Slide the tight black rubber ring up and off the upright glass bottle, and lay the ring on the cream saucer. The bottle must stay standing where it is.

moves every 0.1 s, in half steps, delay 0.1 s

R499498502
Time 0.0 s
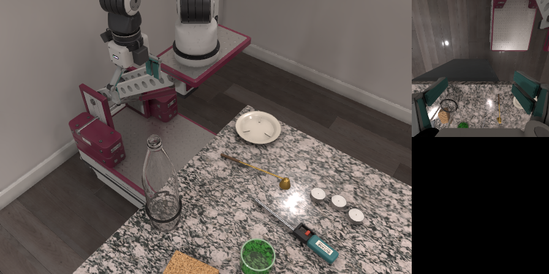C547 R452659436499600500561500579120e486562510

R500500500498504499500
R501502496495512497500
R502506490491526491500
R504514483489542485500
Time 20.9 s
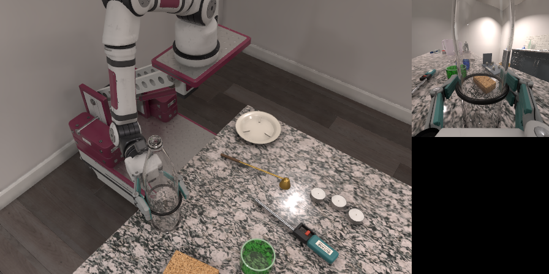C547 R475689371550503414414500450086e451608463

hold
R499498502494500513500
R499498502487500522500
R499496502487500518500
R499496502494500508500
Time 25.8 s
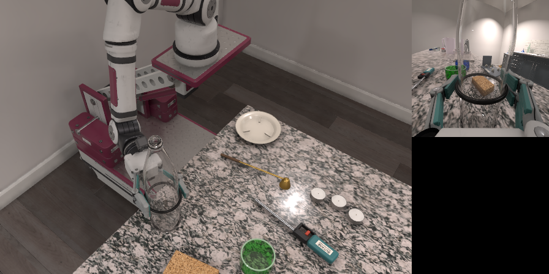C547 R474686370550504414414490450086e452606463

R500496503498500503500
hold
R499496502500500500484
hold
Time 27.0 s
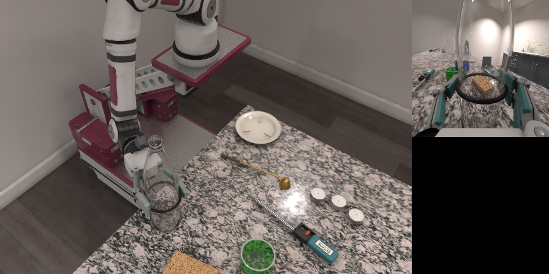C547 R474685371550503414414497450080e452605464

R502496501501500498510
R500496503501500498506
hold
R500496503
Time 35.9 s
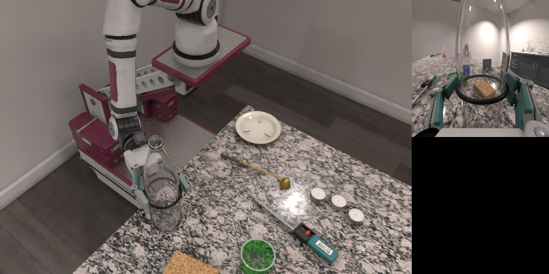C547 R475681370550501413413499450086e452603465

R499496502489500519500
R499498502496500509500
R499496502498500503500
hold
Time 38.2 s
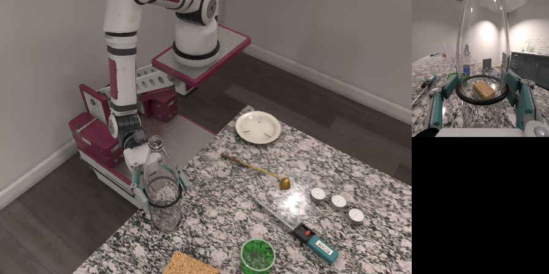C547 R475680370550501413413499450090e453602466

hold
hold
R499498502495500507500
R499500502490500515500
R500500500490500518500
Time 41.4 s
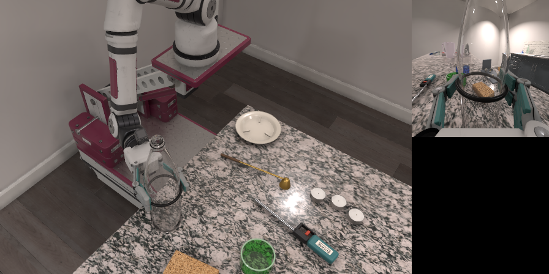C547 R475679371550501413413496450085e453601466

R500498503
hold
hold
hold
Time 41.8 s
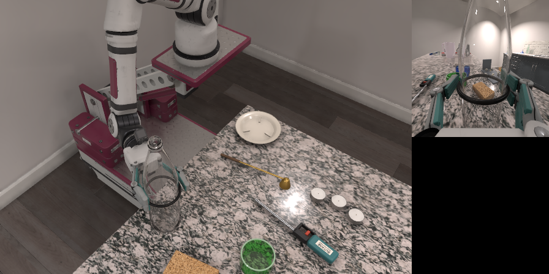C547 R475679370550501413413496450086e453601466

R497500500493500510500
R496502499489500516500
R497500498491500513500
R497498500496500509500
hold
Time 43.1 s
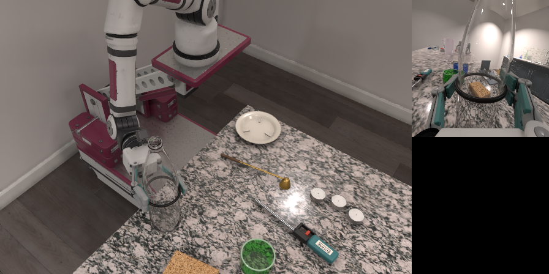C547 R474680370550501413414485451083e454602465

R502492504505500489500
R500492503504500491500
R499494502504500491500
R499494502504500491500
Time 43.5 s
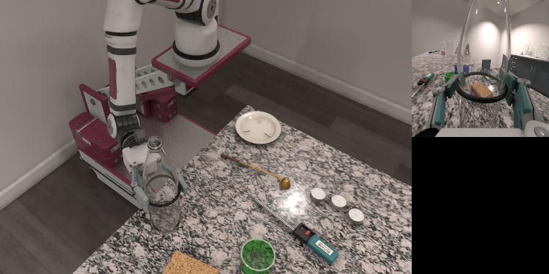C547 R474679370550501413414493450081e453602466

hold
R502496501502500497500
hold
hold
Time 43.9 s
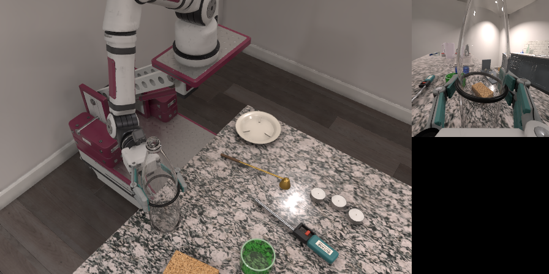C547 R474679370550501413413497450080e453602466

R500496503501500498510
R500496503501500498505
hold
hold
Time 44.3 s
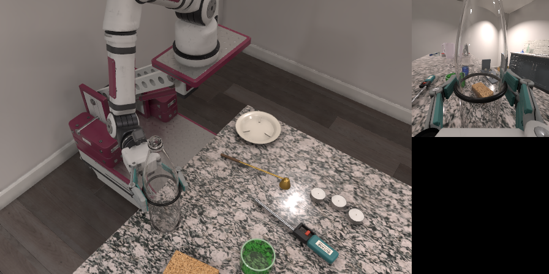C547 R474679370550501413413498450087e453601466

hold
hold
R500496503500500500506
hold
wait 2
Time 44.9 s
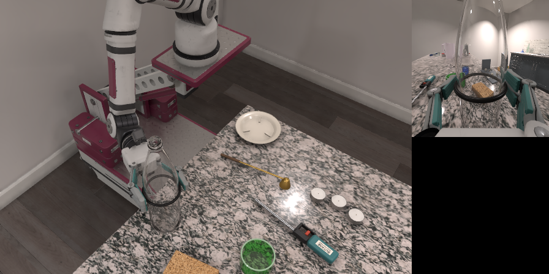C547 R474679370550501413413498450093e453601466

R500496503498500503500
R503496502495500507500
R505496503495500507500
hold
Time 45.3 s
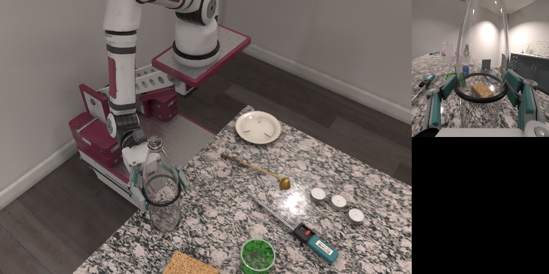C547 R474679370550501413413495450093e453601466

hold
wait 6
R499496502500500500493
hold
R498496503
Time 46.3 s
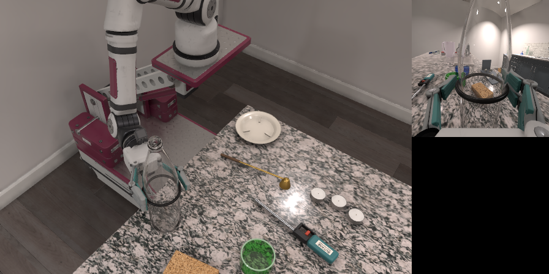C547 R475679370550501413414493450093e453601466

hold
R499496502498500503500
R499496502493500510500
R497496500491500513500
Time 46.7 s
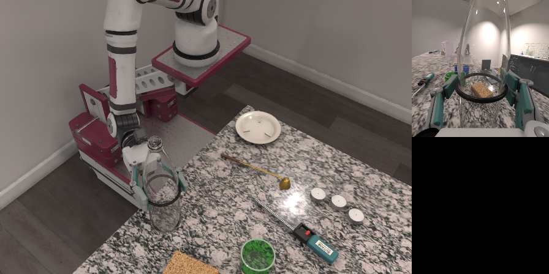C547 R474679370550501413414492450086e453601466

R497498500493500510500
hold
hold
R500496503500500500484
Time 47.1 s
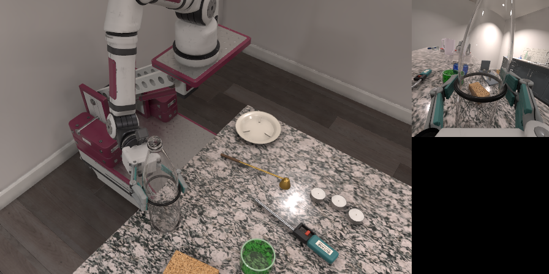C547 R474679370550501413414484451086e454602466

hold
hold
hold
hold
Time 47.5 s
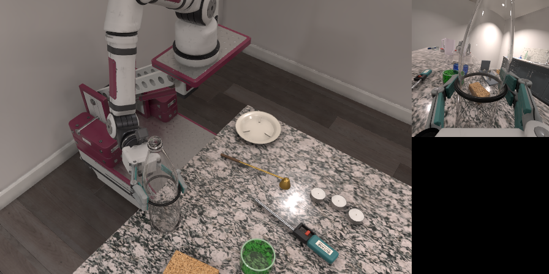C547 R474679370550501413414484451083e454602466

hold
hold
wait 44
R502492501502500497500
R503490502506500492500
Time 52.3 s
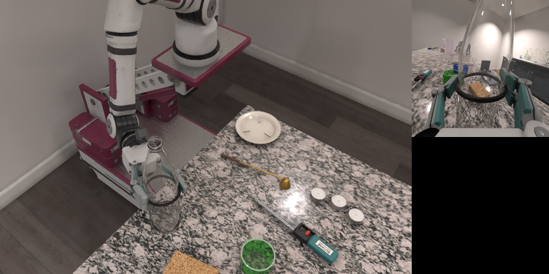C547 R474679370550501413414485451083e454602466

R502490504505500489500
R500492503505500489500
R499492502505500489500
R499492502506498492510
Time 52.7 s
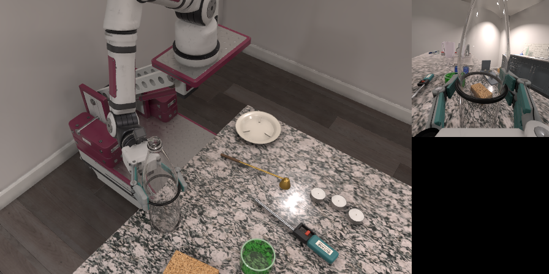C547 R474678370550501413413494450081e453601466

R500494503503498495505
R503496502
hold
R502496504
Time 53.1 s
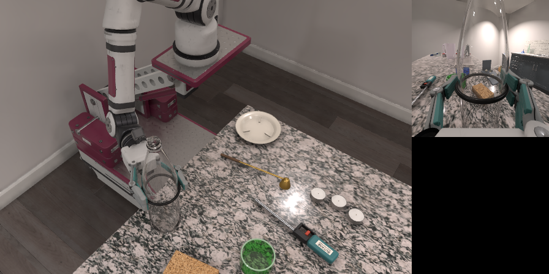C547 R474678370551501414414497449086e453601467

hold
hold
hold
hold
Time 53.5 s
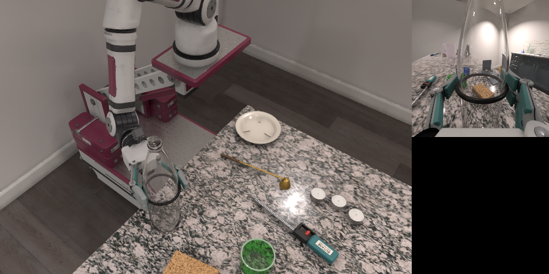C547 R474677370550501414414497450086e453601467

R497498500493500510500
R497498500488500521500
R497498500490500518500
R499496502494502508500
hold
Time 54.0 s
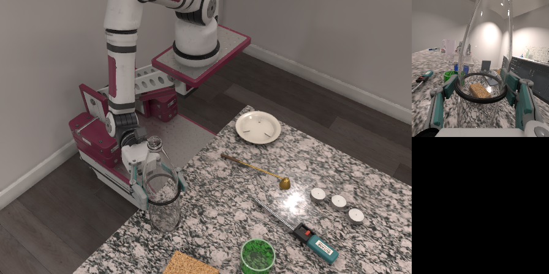C547 R474678370550501414415486450086e454601466

R502496501499500502500
hold
R499496502500500500484
hold
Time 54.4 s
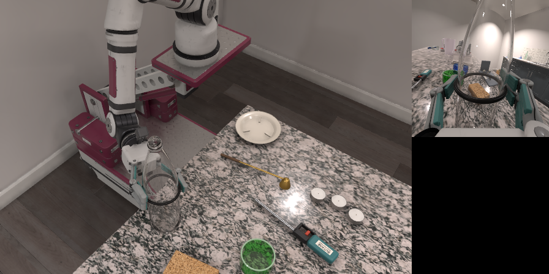C547 R474678370550501413415484450086e454601466

hold
hold
R500494503501500496500
R504490505503500492500
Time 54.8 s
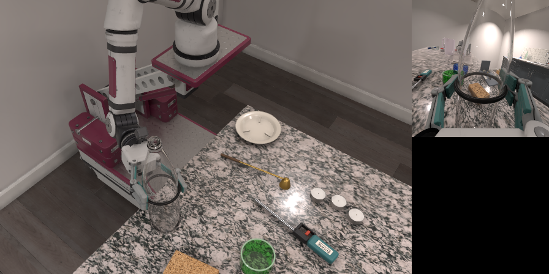C547 R474678370550501413415484450083e454601466

R504490505505500489500
R500490503505500489500
R497490500505500489500
R497492500507500490500
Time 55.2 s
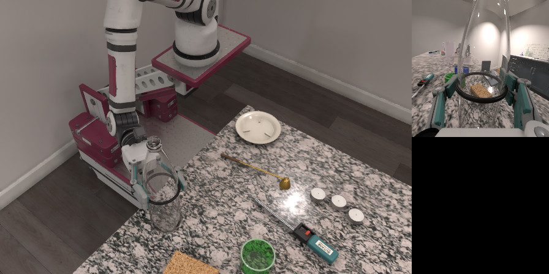C547 R474677370550501413414493450081e454600467

R500494503505500493510
R503494502501500496505
R505496503
R500498503500500500500
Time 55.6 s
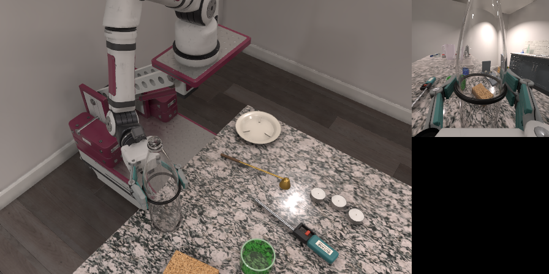C547 R474676370550501413413498450086e453600467

hold
hold
R500498503499500502500
R500498503494500513500
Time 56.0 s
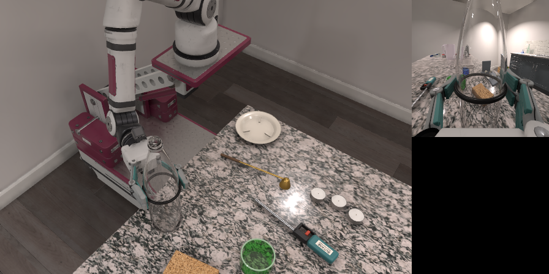C547 R474676370550501413413498450086e453600467

R499498502488500521500
R499498502490500518500
R499498502494500508500
R500496503498500503500
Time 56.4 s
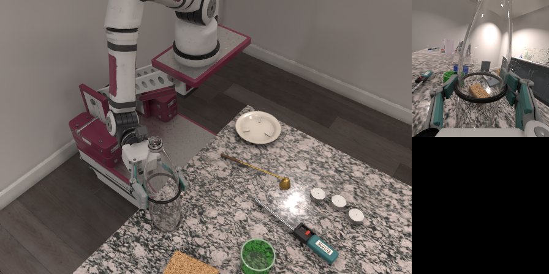C547 R474677370550501413415485450086e454600467

hold
hold
R499496502500500500484
hold
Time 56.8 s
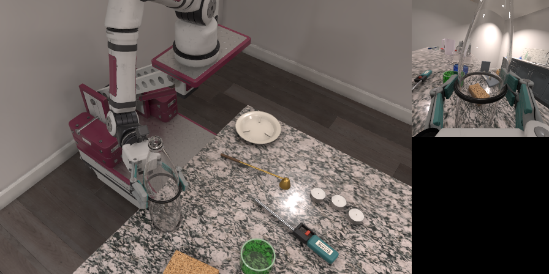C547 R474677370550501413415484450086e454600467

hold
hold
hold
hold
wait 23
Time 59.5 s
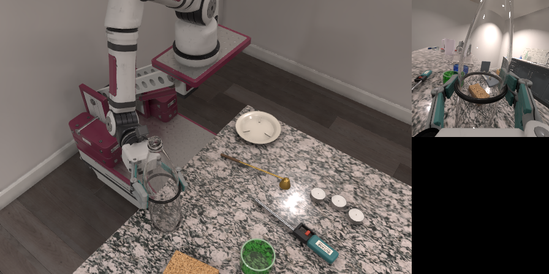C547 R474677370550501413415484450084e454600467

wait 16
R500498503
hold
hold
hold
hold
R499496502501500498500
R500494503503500495500
R504490505505500489500
R502490504506500487500
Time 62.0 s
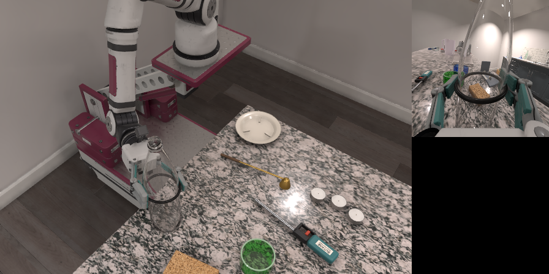C547 R474677370550501413414485450083e454600467

R499492502505500489500
R497492500504500491500
R499492502504500491510
R503494502503500495503
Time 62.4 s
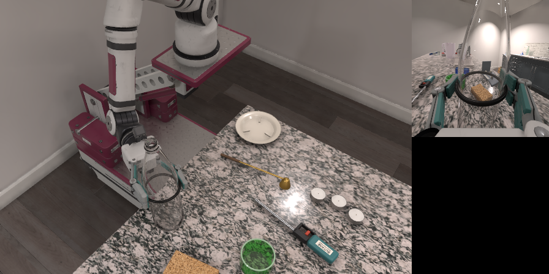C547 R474676370550501413414495450082e453600467

hold
R502498504
hold
hold
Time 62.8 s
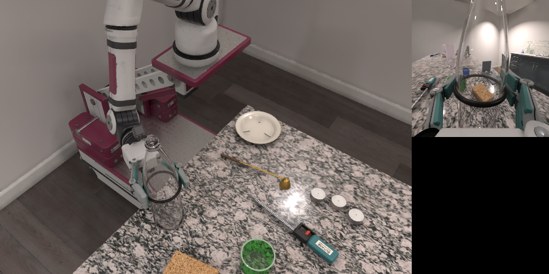C547 R475676370550501413413498450086e454599468

hold
R503498507
R505500511499500502504
R508502510
R508500506498500503500
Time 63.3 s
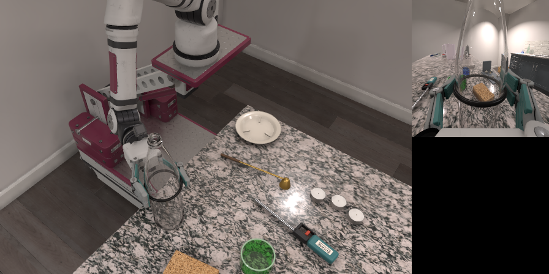C547 R475676371550501413413497450090e454599468

R508498506
R505498506
hold
hold
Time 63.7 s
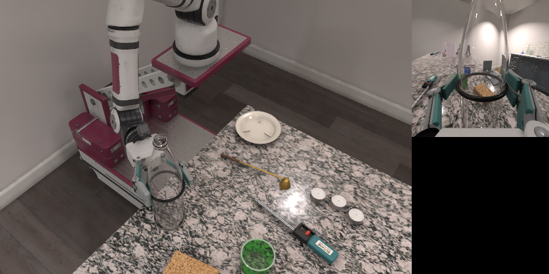C547 R477677372550501413413495450090e454599468

hold
hold
hold
hold
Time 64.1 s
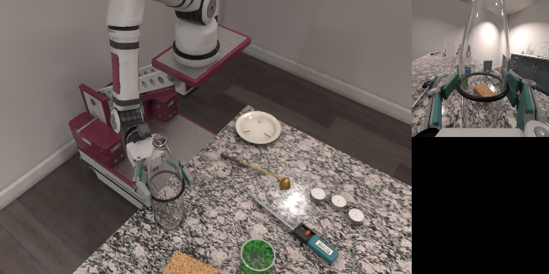C547 R477677372550501413414495450090e454599467

R500496500
R500494497500500500495
hold
R502496501499500502500
R500496503497500505500
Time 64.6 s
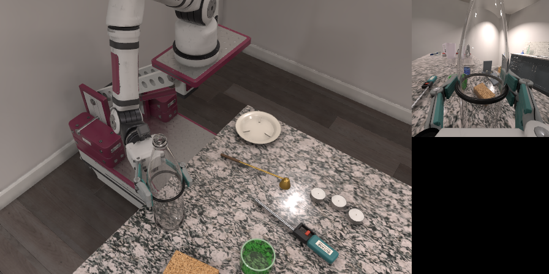C547 R477676371550501413414495450085e454599467

R499496502495500507500
R499496502495500507500
R500496503
hold
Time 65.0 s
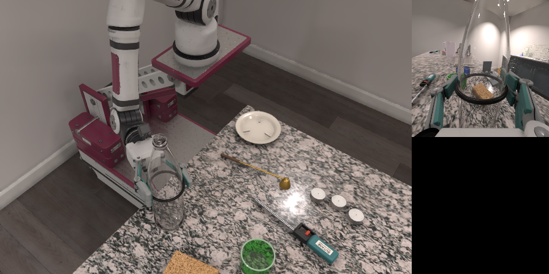C547 R477676371550501413414490450085e455599467

hold
R500496503500500500485
hold
hold
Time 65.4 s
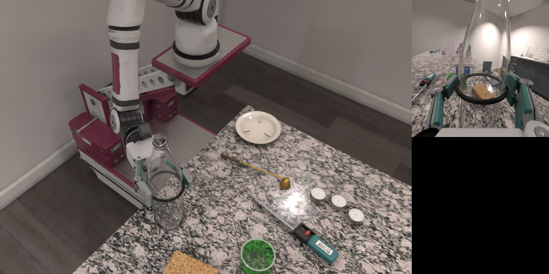C547 R477676371550501413414490450084e455599467

hold
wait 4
R502496501502500497500
R502494501505500493500
R502494504503500492500
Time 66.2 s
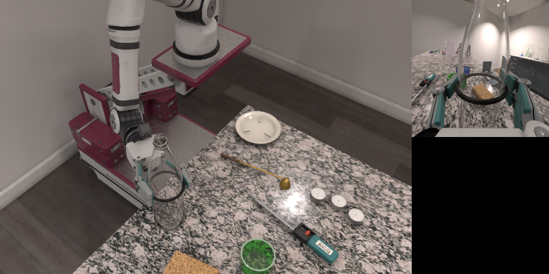C547 R476676371550501413414491450082e455599467

R502494504503500492500
R502494501504500491500
R503494502505500493500
R502496504503500495500
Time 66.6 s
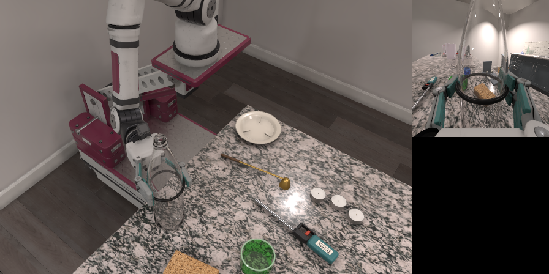C547 R477676371550501413413497450080e454598468

R500496503
hold
hold
hold
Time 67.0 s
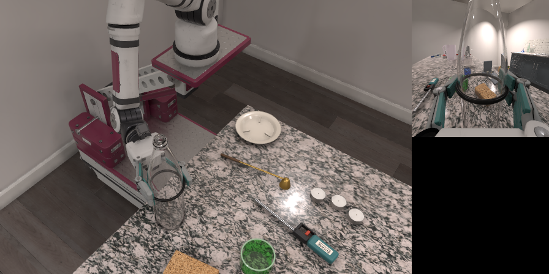C547 R477675372550501413413500450080e454598468

R500496503500500500510
R500496503500500500505
hold
hold
hold
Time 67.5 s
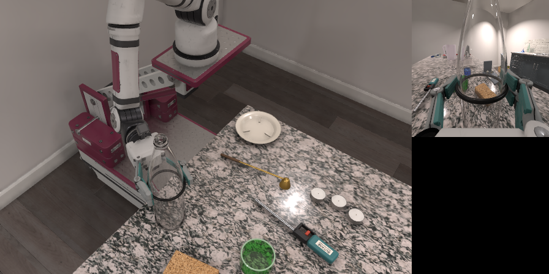C547 R477675372550501413413500450085e454598468

hold
hold
hold
R500498500494500508500
R500498500490500515500
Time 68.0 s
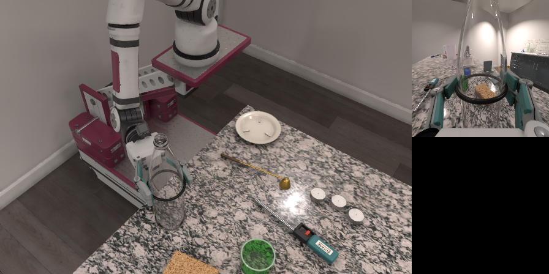C547 R477675372550501413413500450085e454598468

R502498501492500511500
hold
R500496503499500502500
R500496503499500502485
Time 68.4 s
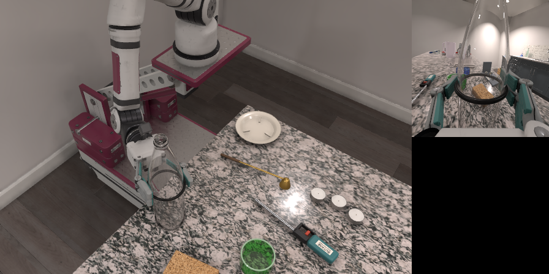C547 R477676371550501413414490450085e455599467

hold
hold
hold
hold
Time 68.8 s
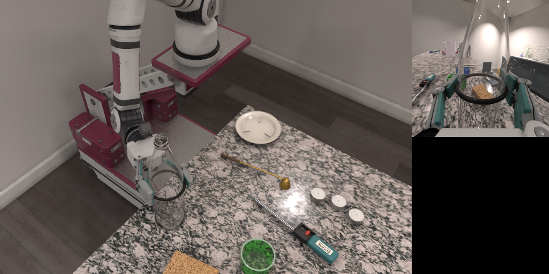C547 R477676371550501413414490450082e455598467

R500496503502500497500
R502494501505500493500
R503494502506500492500
R502494504506498492500
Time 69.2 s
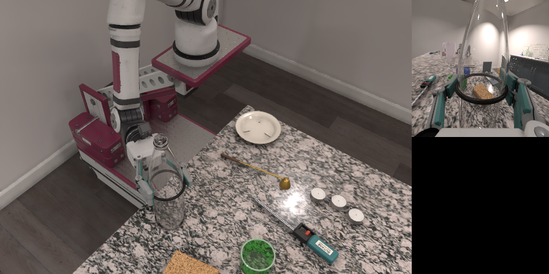C547 R477675371550501413413493450081e455598468

R500494503504498491500
R502494501503500492500
hold
R502496504502500497500
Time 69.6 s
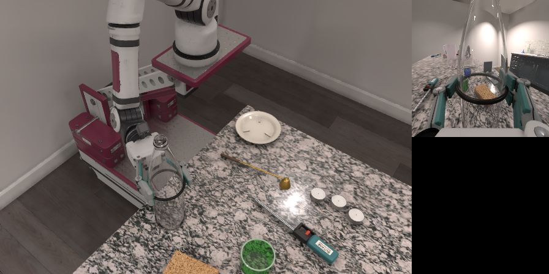C547 R477675371550501413413498450080e455598468

hold
hold
hold
R502496501501500498510
R502496501501500498505
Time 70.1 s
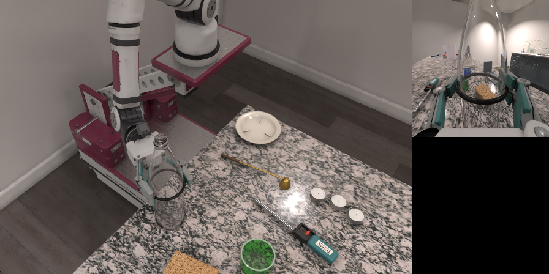C547 R477675372550501413413499450080e455598468

hold
hold
hold
hold
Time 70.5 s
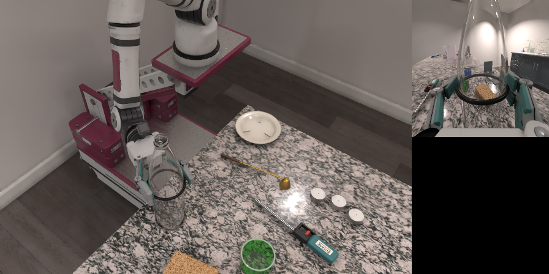C547 R477675371550501413413500450085e455598468

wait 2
R498498503494500508500
R498498503490500515500
R499496502492500511500
R500496500495500507500
hold
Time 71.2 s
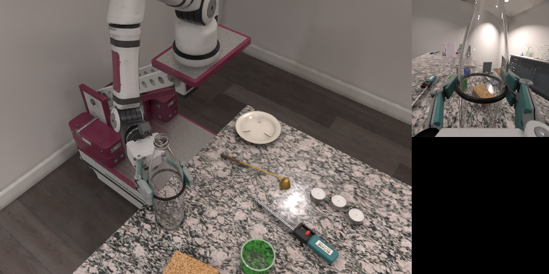C547 R477675371550501413414491450085e455598468

R500496503
R500496503500500500485
hold
hold
